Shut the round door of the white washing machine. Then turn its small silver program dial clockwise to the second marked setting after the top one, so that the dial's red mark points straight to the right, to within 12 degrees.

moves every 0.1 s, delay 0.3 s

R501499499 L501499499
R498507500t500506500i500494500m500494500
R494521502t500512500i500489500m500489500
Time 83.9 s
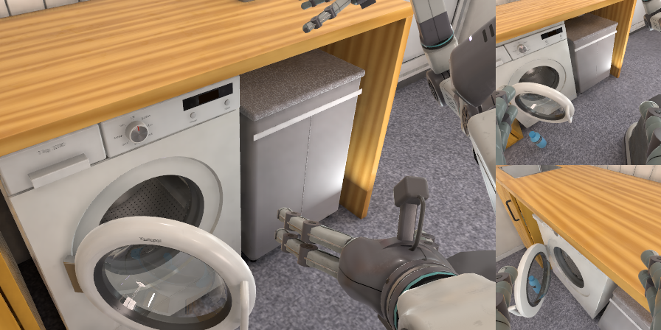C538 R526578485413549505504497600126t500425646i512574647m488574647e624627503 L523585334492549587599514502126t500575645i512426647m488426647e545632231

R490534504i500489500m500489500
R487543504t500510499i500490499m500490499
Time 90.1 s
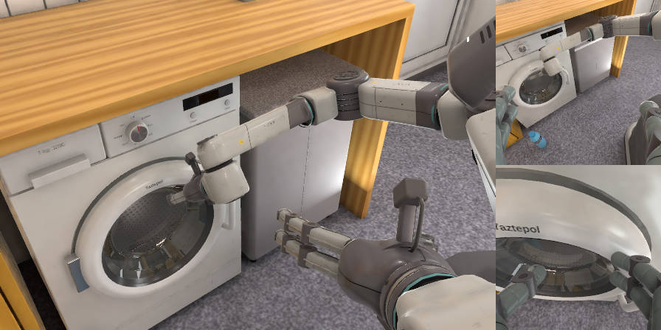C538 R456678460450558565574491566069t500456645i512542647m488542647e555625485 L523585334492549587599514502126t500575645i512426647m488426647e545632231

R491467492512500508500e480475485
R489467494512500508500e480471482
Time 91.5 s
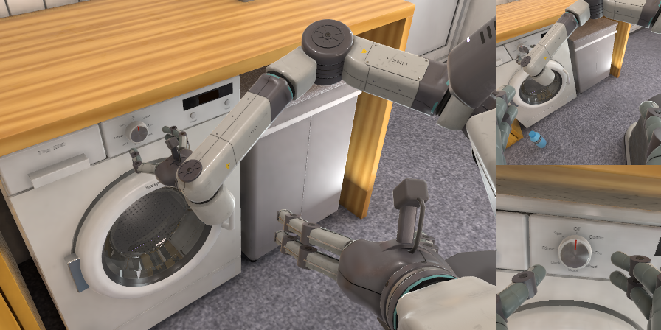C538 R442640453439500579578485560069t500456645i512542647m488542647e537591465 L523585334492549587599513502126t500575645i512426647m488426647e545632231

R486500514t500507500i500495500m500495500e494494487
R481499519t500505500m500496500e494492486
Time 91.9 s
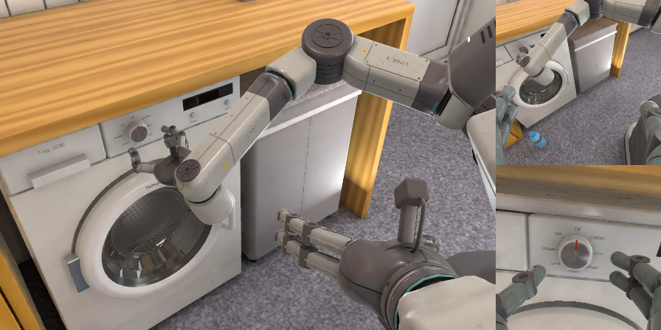C538 R439641456439500579578484560066t500458645i512541647m488541647e536589463 L523585334492549587599514502126t500575645i512426647m488426647e545632231

R493498511t500502500i500498500m500498500
R497499505t500507499i500494499m500494499
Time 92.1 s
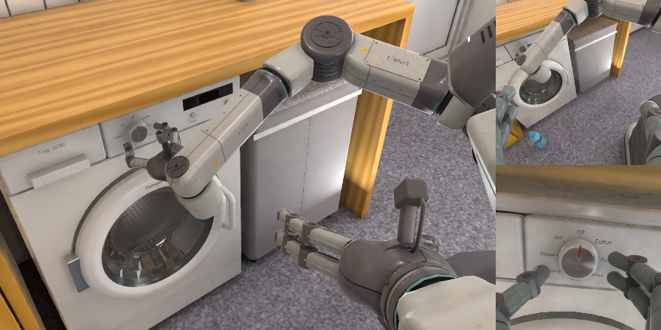C538 R435641460439500579578484560059t500462645i512538647m488538647e535587460 L523585334492549587599513502126t500575645i512426647m488426647e545632231

Rt500495501i500503500m500503500
hold
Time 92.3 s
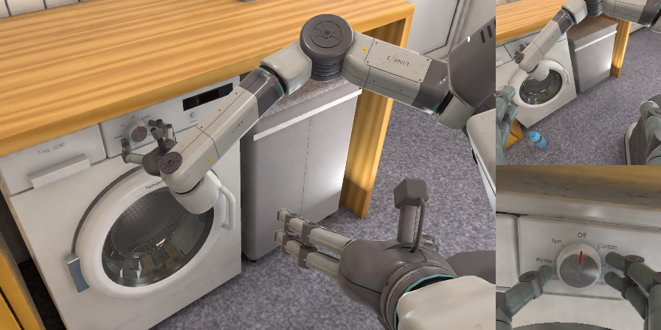C538 R433641462439500579578484560048t500468645i512533646m488533646e535587460 L523585334492549587599514502126t500575645i512426647m488426647e545632231

Rt500502501i500498501m500498501
Rm500496500
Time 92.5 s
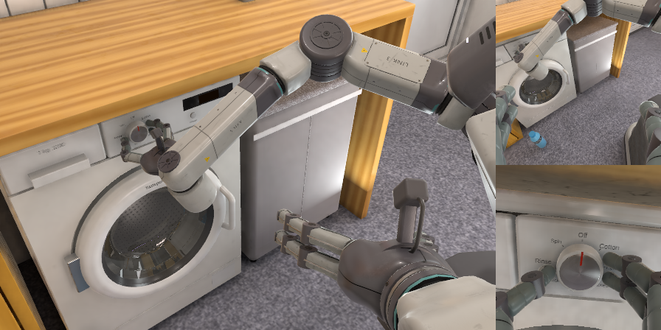C538 R433641463439500579578484560047t500468645i512532646m488532646e535587460 L523585334492549587599514502126t500575645i512426647m488426647e545632231

Rm500495500
Rt500504500i500495500m500495500
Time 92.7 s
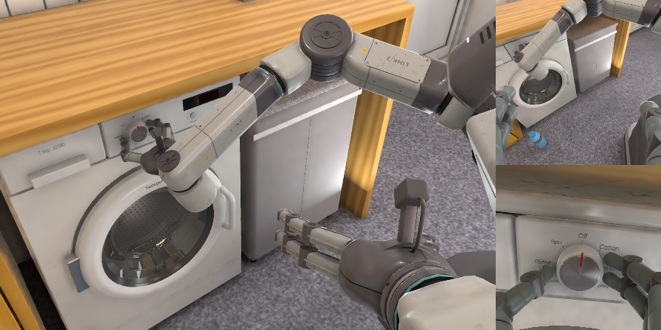C538 R433641463439500579578484560053t500465646i512535646m488534646e535587460 L523585334492549587599514502126t500575645i512426647m488426647e545632231

Rt500505499m500497500
R501498501t500513496i500491498m500491498
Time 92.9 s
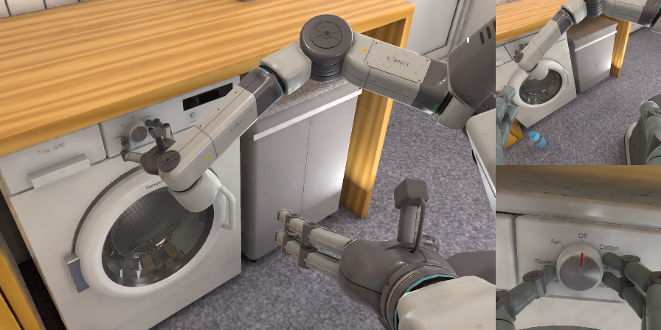C538 R433641463439500579578484560045t500469646i512531647m488531647e535587460 L523585334492549587599514502126t500575645i512426647m488426647e545632231

R501498501498500502500t500520493i500486496m500486496
R501498501492500511500t500519494
R502498501485500521500i500487497m500486497
R502498501477499531500t500517495i500488497m500487497e499507500
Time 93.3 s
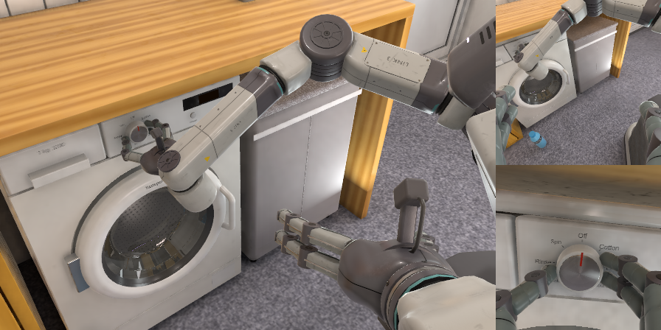C538 R433641463439500579579486560041t500471645i512529646m488529646e535587460 L523585334492549587599514502126t500575645i512426647m488426647e545632231

R502499500471499538500e498502496
R501499500468500541500t500516496m500488498e498505498
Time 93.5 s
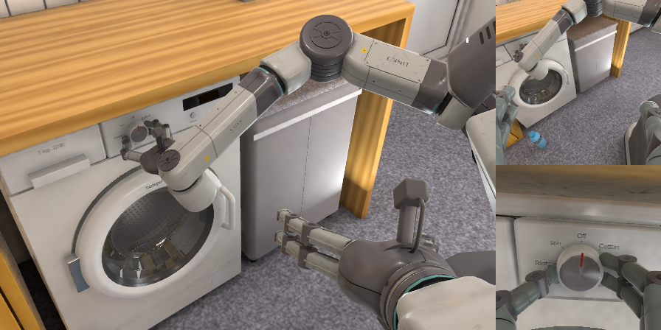C538 R433641463439500579579498561041t500471645i512529646m488529646e535588461 L523585334492549587599513502126t500575645i512426647m488426647e545632231

R501499500468500541500i500489498e498505498
R501499500468500542500e498503497
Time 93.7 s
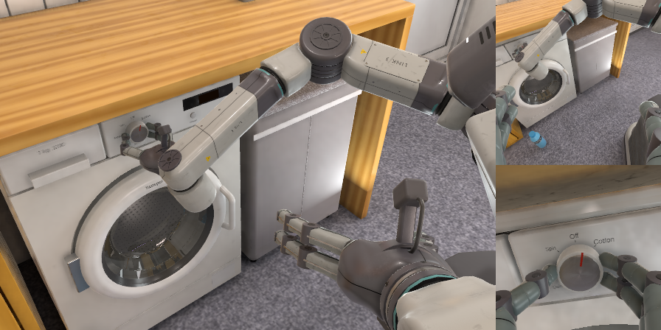C538 R433640463439499579576529559041t500471645i512529646m488529646e535588461 L523585334492549587599514502126t500575645i512426647m488426647e546632231

R501499500469499540500e498505498
R501500501475499532500t500515496m500489497e498506499
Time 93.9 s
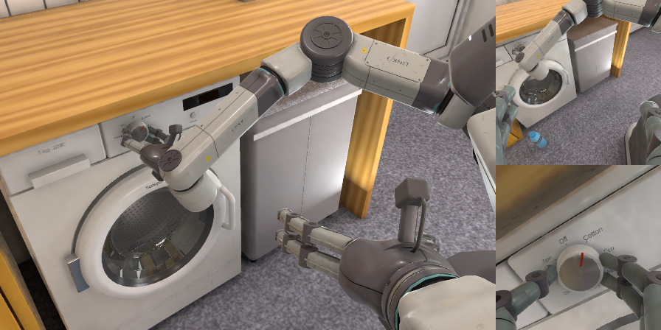C538 R433640463439500579562562548041t500471645i512529646m488529646e535588462 L523585334492549587599514502126t500575645i512426647m488426647e545632231

R501499500483500522500t500510497i500493498m500492498e498502496 L501498501
R501499500491500511500t500503500i500498500m500498500
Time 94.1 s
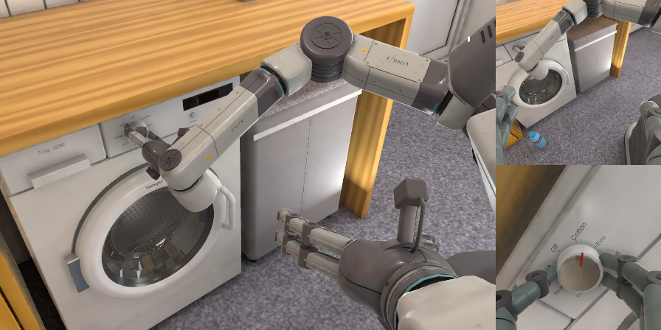C538 R433640463439499579538587530041t500471645i512529646m488529647e535588462 L523585334492549587599514502126t500575645i512426647m488426647e545632231

R502499499497500504500t500499500i500501500m500501500
R503499497i500502500m500502500
